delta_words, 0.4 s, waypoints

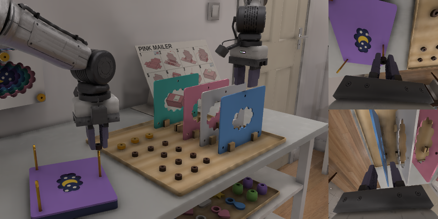R 237 198 922, 0 100 0, -67 0 74, 34. L -152 288 688, 0 100 0, 92 0 38, 16. Base. Camera 400, 0 29 96, 100 0 0

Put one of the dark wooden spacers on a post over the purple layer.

R right 0 L down 10 close 16 B500500500
